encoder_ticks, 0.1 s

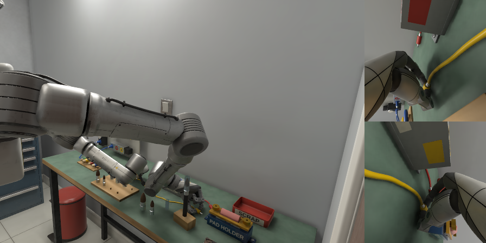R joints 72 37 -119 90 36 -85 97, 656 -307 7, -12 -66 -74, 97 -23 5, 1, tips 17 37 122, 19 62 123, 7 47 71, -11 45 63. L joints 54 15 -86 72 12 -99 71, 667 108 7, -2 67 -74, -99 -9 -5, 1, tips 17 -37 122, 19 -62 123, 7 -47 70, -10 -45 62. Torso joints 810. Base. Camera -40 -706 567, 79 58 -22, 60 -80 6
2868,2468,697,3069,2452,1080,3156,1,17,37,122,19,62,123,7,47,71,-11,45,63,2668,2220,1071,2869,2186,922,2858,1,17,-37,122,19,-62,123,7,-47,70,-10,-45,62,810,0,0,2048

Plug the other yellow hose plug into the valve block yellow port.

2894,2483,690,3102,2465,1071,3160,0,20,62,110,24,38,108,7,47,69,-11,45,61,2683,2237,1074,2910,2201,895,2857,0,20,-62,110,24,-39,109,7,-48,68,-11,-45,61,809,0,0,2048
